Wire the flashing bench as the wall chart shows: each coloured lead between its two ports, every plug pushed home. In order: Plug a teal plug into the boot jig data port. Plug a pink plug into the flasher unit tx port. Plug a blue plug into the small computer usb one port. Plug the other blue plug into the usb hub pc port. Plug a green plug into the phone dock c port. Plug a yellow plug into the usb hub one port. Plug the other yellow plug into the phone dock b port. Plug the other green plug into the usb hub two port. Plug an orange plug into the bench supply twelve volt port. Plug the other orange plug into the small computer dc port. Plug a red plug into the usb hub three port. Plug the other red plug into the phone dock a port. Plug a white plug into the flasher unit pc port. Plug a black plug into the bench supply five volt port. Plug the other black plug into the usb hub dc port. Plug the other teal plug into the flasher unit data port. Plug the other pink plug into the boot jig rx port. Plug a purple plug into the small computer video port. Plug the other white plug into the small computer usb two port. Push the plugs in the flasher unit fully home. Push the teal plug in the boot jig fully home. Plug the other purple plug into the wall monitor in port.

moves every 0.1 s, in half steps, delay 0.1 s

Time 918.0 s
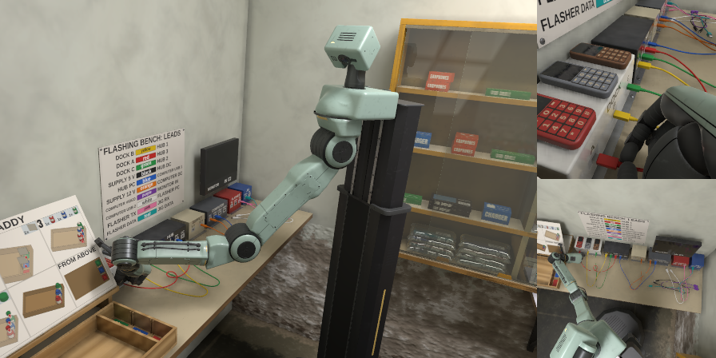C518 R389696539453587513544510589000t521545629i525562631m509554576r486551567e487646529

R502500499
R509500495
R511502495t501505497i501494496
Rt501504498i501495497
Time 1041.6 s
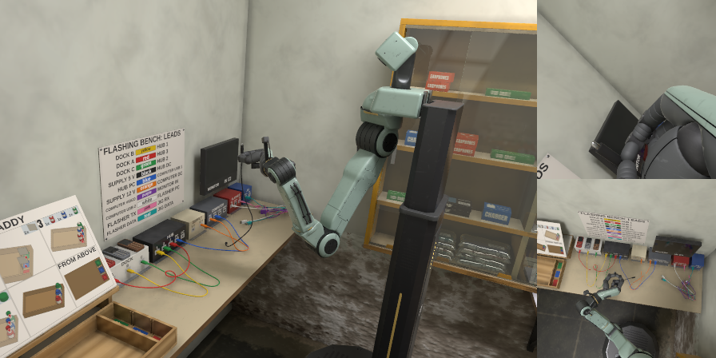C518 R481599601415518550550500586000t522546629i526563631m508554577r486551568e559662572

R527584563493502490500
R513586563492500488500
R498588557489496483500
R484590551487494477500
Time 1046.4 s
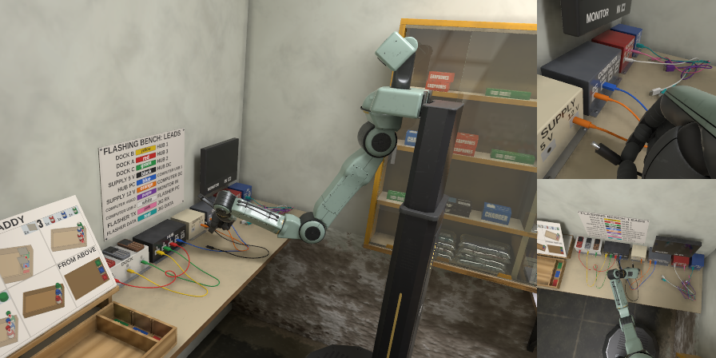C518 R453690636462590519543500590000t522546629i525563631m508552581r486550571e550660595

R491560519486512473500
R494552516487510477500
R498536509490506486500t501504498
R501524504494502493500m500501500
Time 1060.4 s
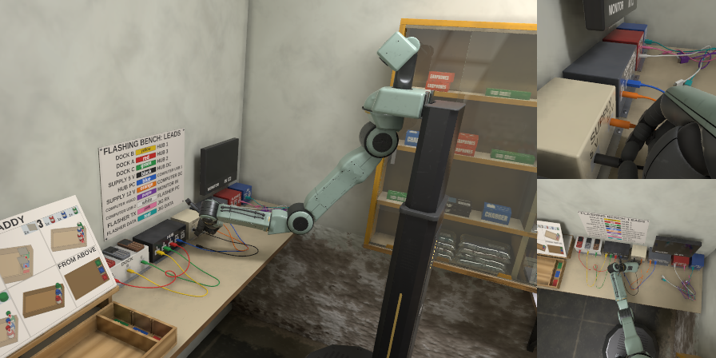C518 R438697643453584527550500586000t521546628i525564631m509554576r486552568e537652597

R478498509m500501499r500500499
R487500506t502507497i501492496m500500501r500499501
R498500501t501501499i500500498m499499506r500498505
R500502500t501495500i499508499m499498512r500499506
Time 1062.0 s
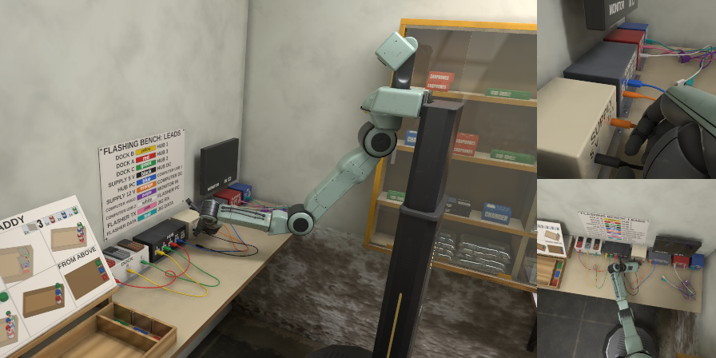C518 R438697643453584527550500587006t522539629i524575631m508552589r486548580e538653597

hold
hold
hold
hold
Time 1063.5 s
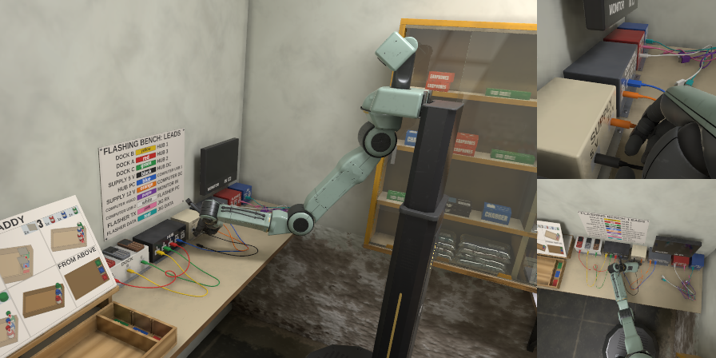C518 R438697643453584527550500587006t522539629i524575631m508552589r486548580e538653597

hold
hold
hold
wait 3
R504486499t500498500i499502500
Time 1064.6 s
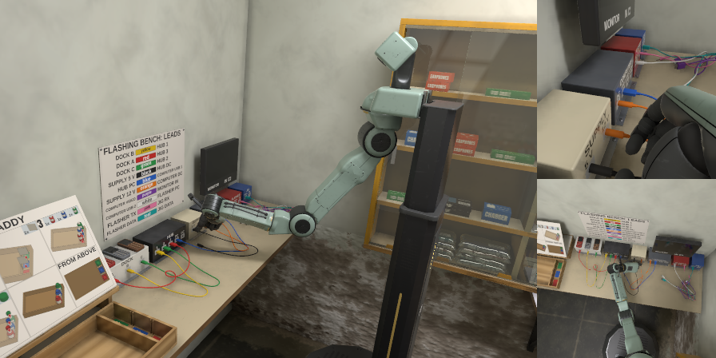C518 R441689642453584527550501587009t522536629i523577631m508552590r486548580e540655596

R553520426494492487500
R554546421494492485500
R546552432494492487500
R528536460495494491500
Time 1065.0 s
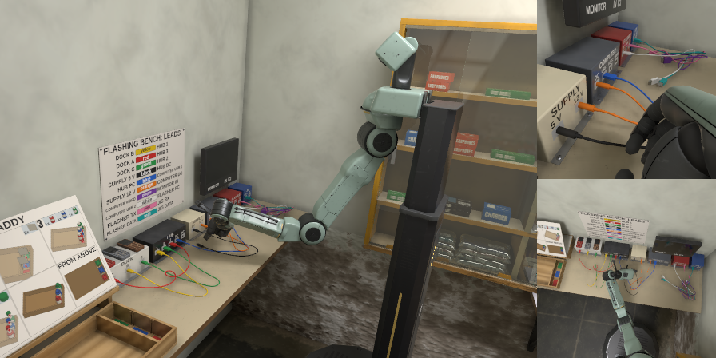C518 R452694627458588521545500589010t522536629i524577631m508552590r486548580e549660592

hold
R500502500
hold
hold
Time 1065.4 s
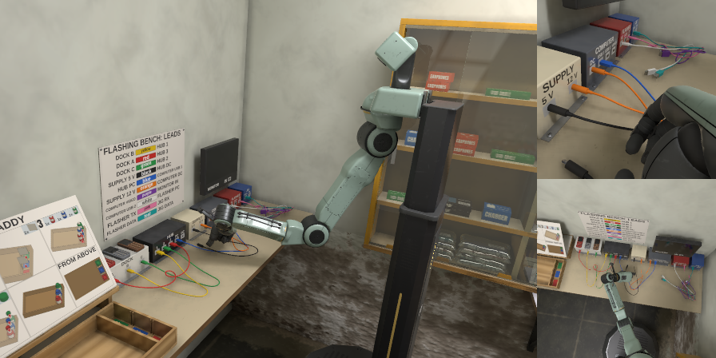C518 R454697624460590519543500590010t522536629i524577631m508552590r486548580e552661591

hold
hold
hold
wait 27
R473508500493516504500i500499500
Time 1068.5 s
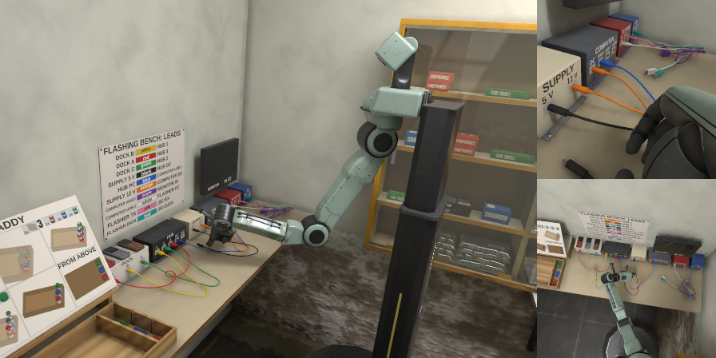C518 R454697624461590519543500590010t522536629i524577631m508552590r486548580e552661591

R448516499488534508500t500503499i500497499m500500499r500500499
R451518502490532507500t500501500i500499500m500501500r500501500
R474522504t500502499i500498499
R494516502498502501500t501504499i501496499m500500498r500501498
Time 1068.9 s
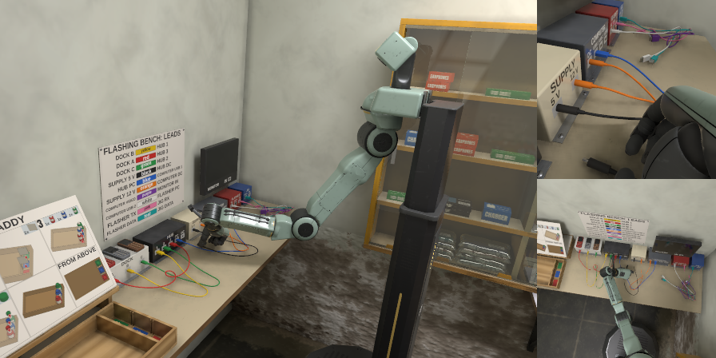C518 R446701624460589521559507581007t522537628i524575630m508552589r486548579e540654591

Rt501506498i501494498m500500496r500500496
R500500500t500498501i500501501m500500501r500499501
R498502501t499497501r500499502
Rm500500503
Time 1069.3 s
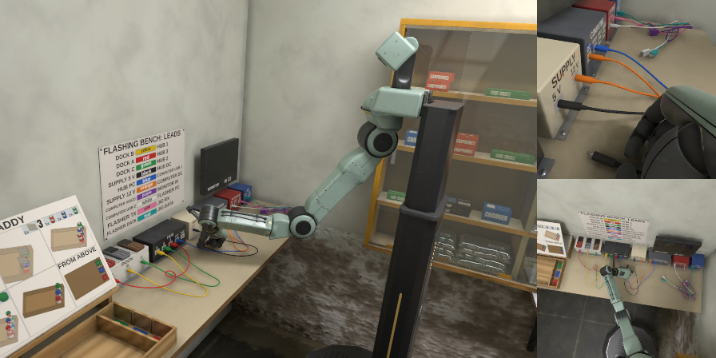C518 R446702624460589521559508580002t523541627i524571629m508552587r486549577e539653591

Rt500499501
hold
R500498500
hold
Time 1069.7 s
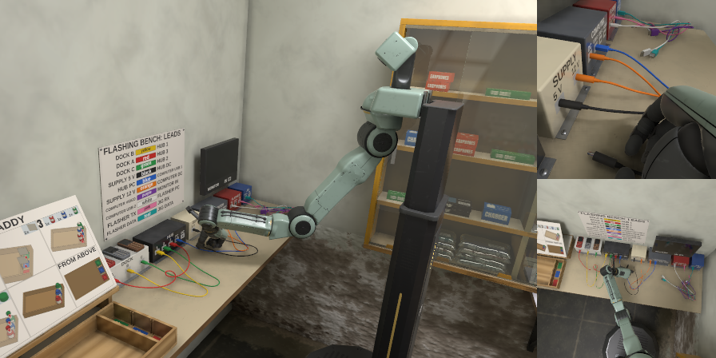C518 R446703624460590520559508580007t522537629i524575631m508552590r486548579e539653591

hold
R502514499
R502526499
R502520499
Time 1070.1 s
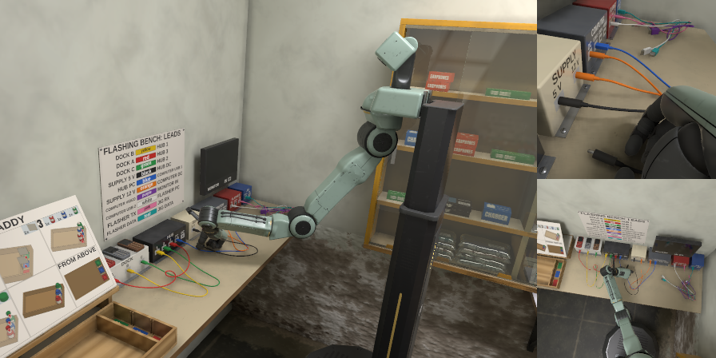C518 R446705624460590520559508580007t522537629i524575631m508552590r486548579e539653591

hold
hold
Ri499501501
hold
R500504500
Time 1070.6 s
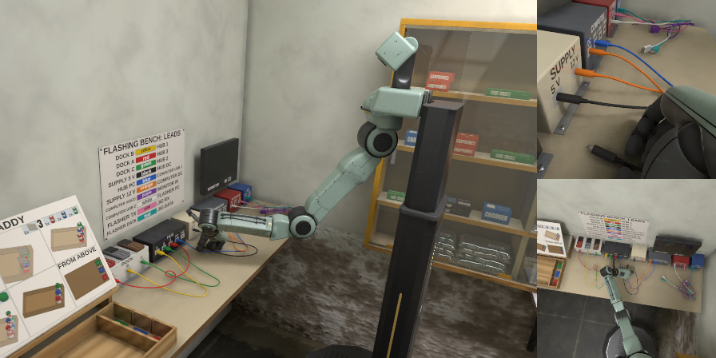C518 R446705624460589521559508580007t522537629i524574630m508552590r486548579e539654591

R500498500
R500494500
R499494502i499501501
R499498504i500501500
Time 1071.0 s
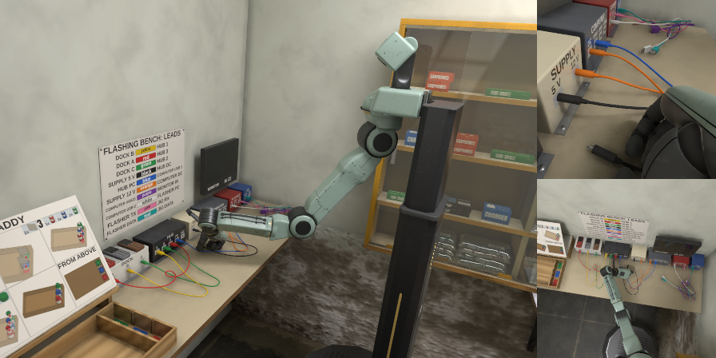C518 R446705624461590521559508580007t522537629i524575631m508552590r486548579e539654591

R499506502i500500499
R501510502
R500506500
R500506500i500500501
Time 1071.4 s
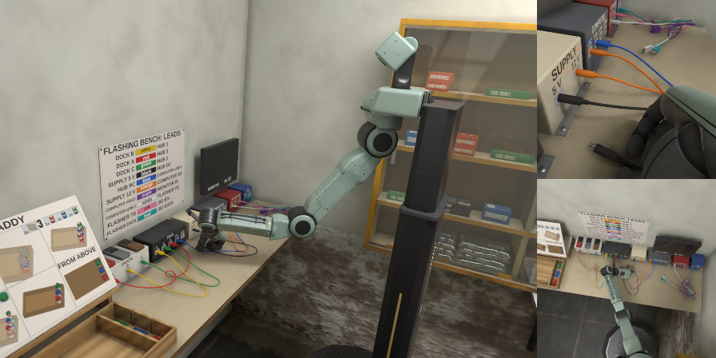C518 R445705625460589521559508580007t522537629i524575630m508552590r486548579e539653591

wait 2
Rt500502500i500499501
Rt500505500i500496501
hold
Ri500496501
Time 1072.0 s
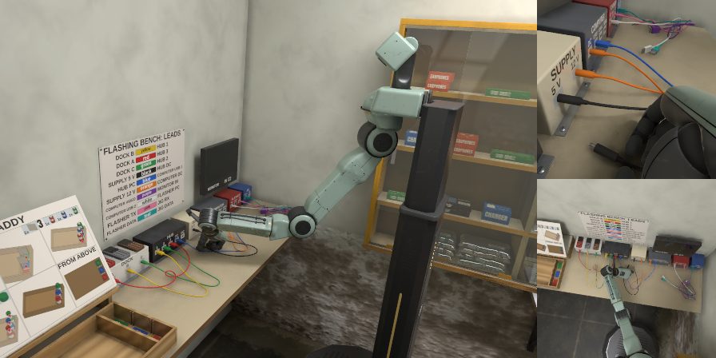C518 R445705625460589521559508580005t522539629i524573630m508552590r486548579e539653591

Rt500503500i500496501
Ri501496501
Rt500504500i501496501
Rt500504499i501496500
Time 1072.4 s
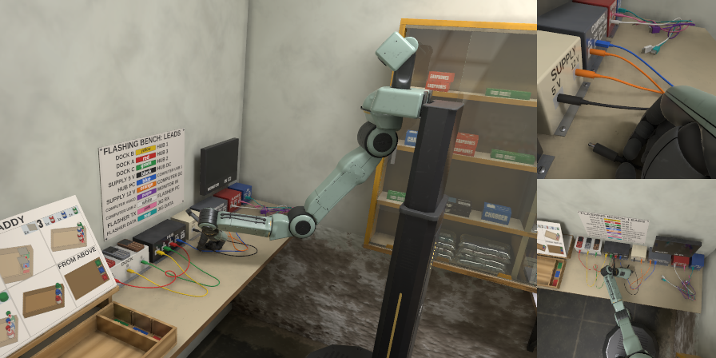C518 R445706625460589521559508580000t523543629i525568630m508552590r486548579e539653591

Rt500504500i500495500
Rt499504500
Rt499504500i500496500
Rt500501499i500498499
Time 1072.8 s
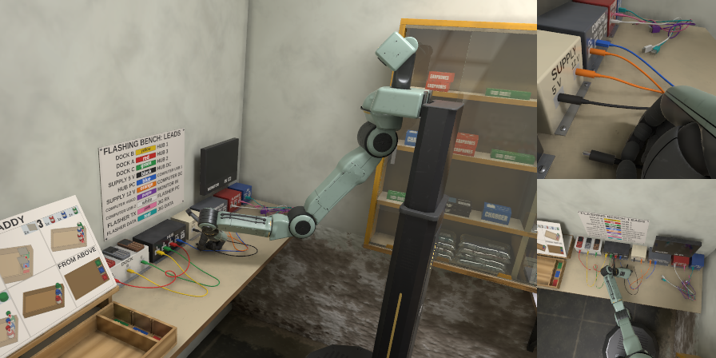C518 R445705625460589521559508580000t523546629i525564631m508552590r486548579e539653591

Rt500504498i501496498m500500498r500501498
Rt500506496i501494496m500500496r500500496
Ri501494497
Rt500506497m500500496r500500497
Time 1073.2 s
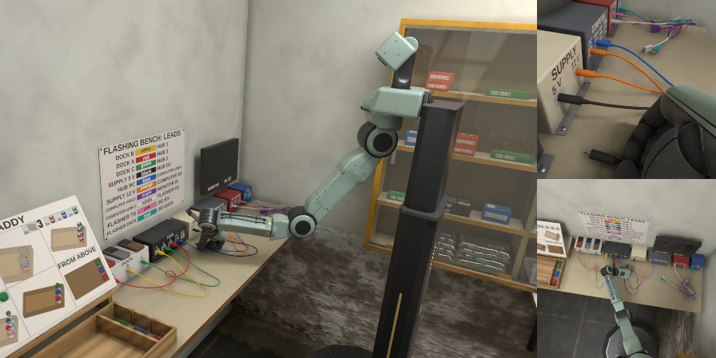C518 R445706625460589521559508580000t523546629i525563631m508552588r486549577e539653591

Rm500500496r500500497
Rm500500496r500500497
Rm500500496r500501497
R500502500m500500496r500501497
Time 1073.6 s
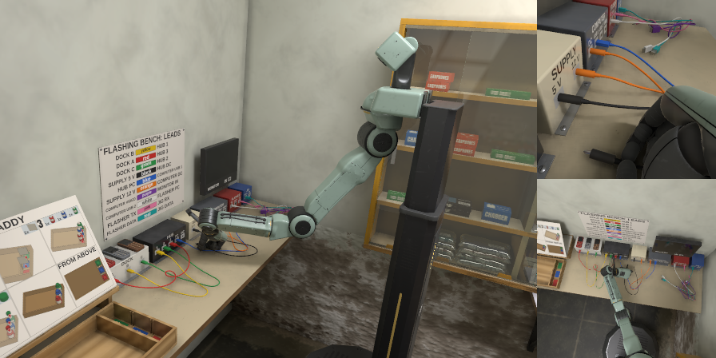C518 R445706625460589521559508580000t523546629i525563631m508553582r486548573e539653591

R500496500i501495498m500500496r500501497
R500484500t500505498m500500497r500501497
R500468500t500504498i501496498m500501498
R494462500500498500500t500503498i500497498m500501501r500501500
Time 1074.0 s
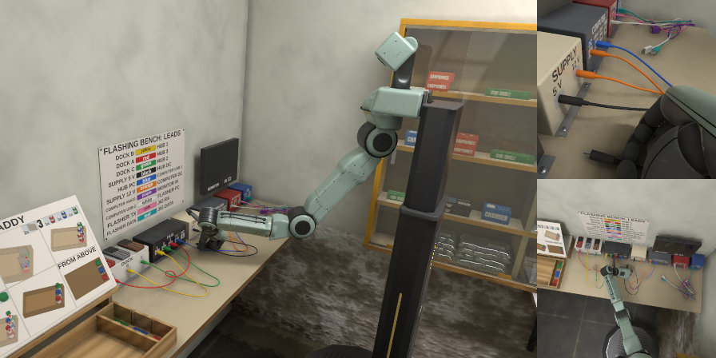C518 R445704625460590520559508580000t523546629i525563631m508553578r486550570e539653591

R465474500499484498500m500500503r500500502
R442488501499472496500m500499504r500500503
R452490500499480496500r500499503
R475488499m500500502
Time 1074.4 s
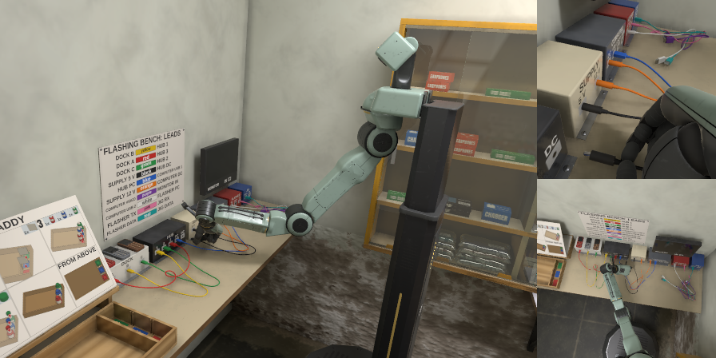C518 R438699624460590516550507586000t523546629i525563631m508553580r486550571e535651591

hold
R498498501501500502500
hold
R500500500
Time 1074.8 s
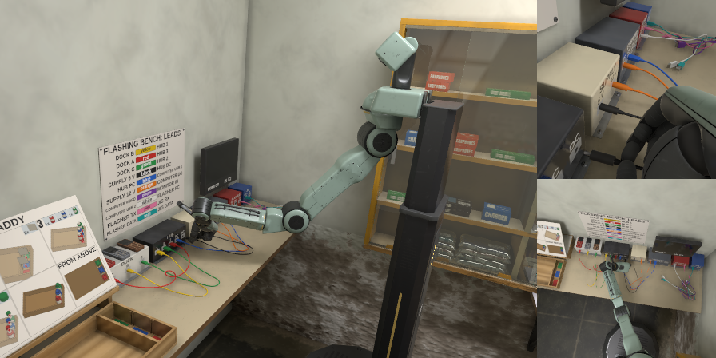C518 R435697624460590514548507588000t523546629i525563631m508553582r486550572e533649591

hold
R500500500
R496502501505500509500
R492502500509498516500
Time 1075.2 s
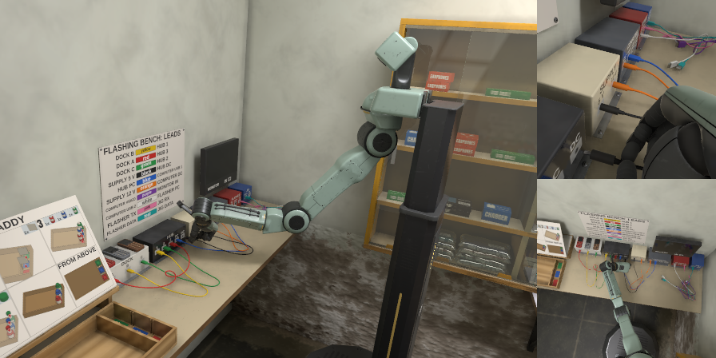C518 R435697624460590515548507588000t523546629i525563631m508553582r486550572e533649591

R496502499508498512500
Rt500503499
R493500504
R486502508
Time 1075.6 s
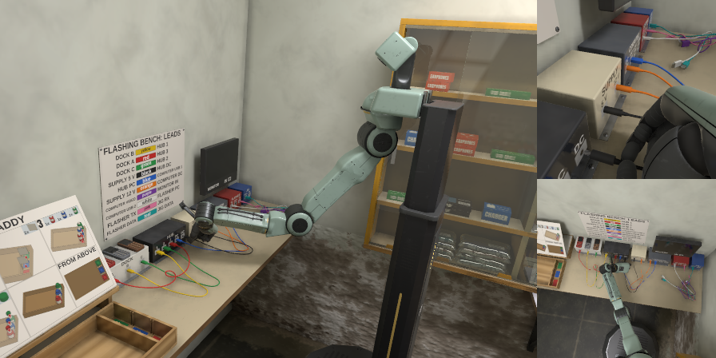C518 R434697624452586518546507588000t522546629i525563631m508553582r486550572e536651590

R487500506
hold
hold
R497500503
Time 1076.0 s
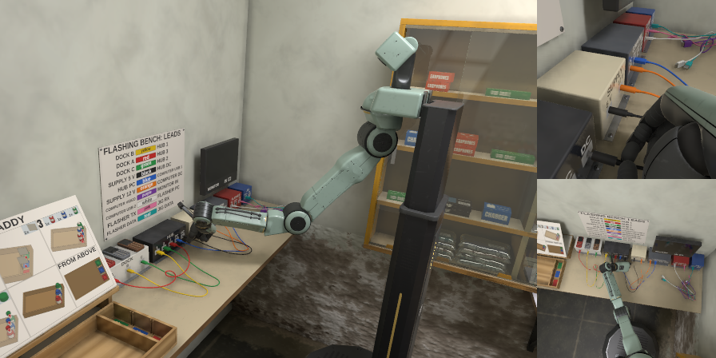C518 R432697625453586518547507588000t522546629i525563631m508553582r486550572e534650591

Rt501504498i501496498
R491500505t501505498i501495498
R485498506
R479496508t502506497i501494497m500500499
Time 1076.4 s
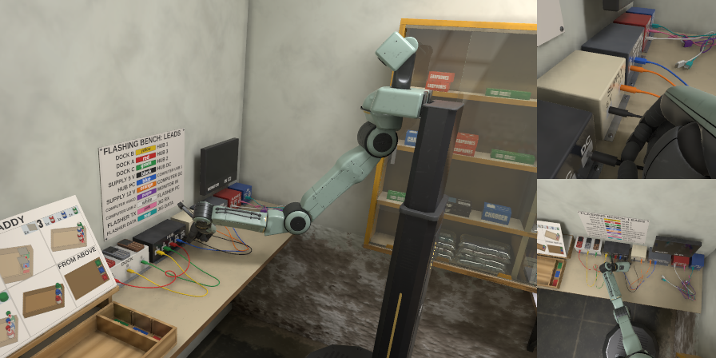C518 R432697625453586518547507588000t521546629i525564631m508553582r486550572e533649591

R479498508i501493496r500501499
R474494510t503507497m500500498
R470494511t503508497i502492496r500501498
R474498510
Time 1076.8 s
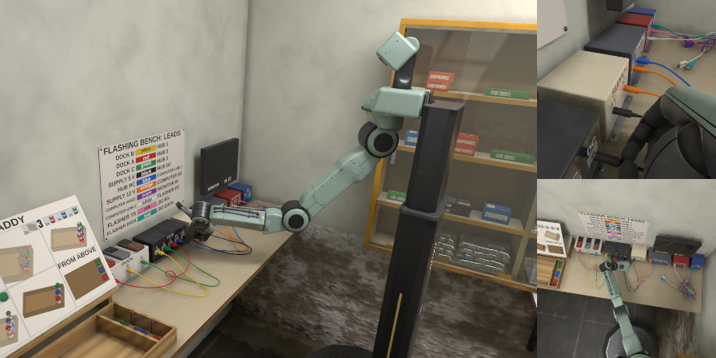C518 R430697626453586519547507588000t521546628i525564631m508553581r486550572e531647591

Rt503509496i502490495m500501498r500500498
hold
Rm500501497r500501498
R478498509i502489495
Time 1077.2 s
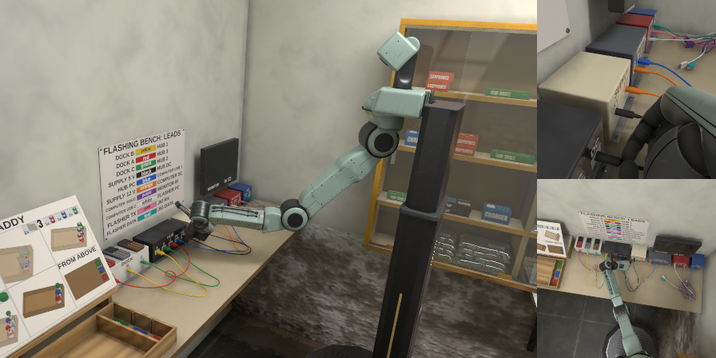C518 R429697626453586519547507588000t521547628i525565631m508554578r486551569e530647591

R487498506t502506497i501493496m500499501r500500501
R498500501t502499499i500501498m500498505r500498506
R500500500t501494500i499507499m500499507r501496509
Rt501493501i499508500r500497508
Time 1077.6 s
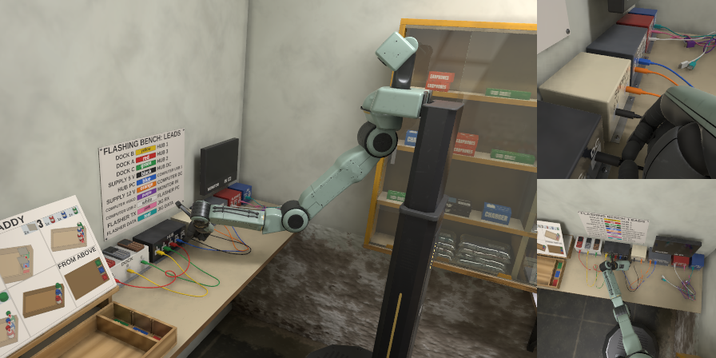C518 R429697626452586518547507588000t522546628i525565630m508552580r486550572e532648591

Ri499508501m500500503r500499506
Ri500503501m500500503r500501503
Ri500500501
Ri500499500m500500505
